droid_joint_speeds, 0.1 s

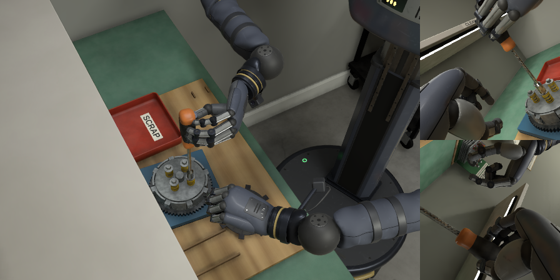R joints 26 46 -57 126 -35 -63 -10, 554 -206 282, 81 -58 -5, 58 81 -4, 26, tips 15 26 125, 21 66 125, 4 67 125, -12 67 122, -27 63 109. L joints 50 14 -58 62 117 -39 -75, 612 -90 181, 15 -60 -79, -19 76 -62, 13, tips 15 -27 124, 15 -66 125, 7 -43 74, -10 -40 66, -21 -39 60. Torso joints 858. Base. Camera 999 203 1117, -44 -36 -82, -63 78 0

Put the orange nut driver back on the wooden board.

[0.00, 0.56, 0.06, 0.07, 0.15, 0.98, 0.29, 0.89, -0.011, -0.027, 0.019, 0.005, 0.015, 0.012, 0.000, 0.000, 0.000, 0.000, 0.000, 0.000, 0.000, 0.000, 0.000, 0.00, 0.00, 0.02, -0.02, 0.02, -0.02, -0.03, 0.87, 0.000, 0.000, 0.000, 0.000, 0.000, 0.000, 0.000, 0.000, 0.000, 0.000, 0.000, 0.000, 0.000, 0.000, 0.000, 0.000, 0.000, 0.000, 0.00]
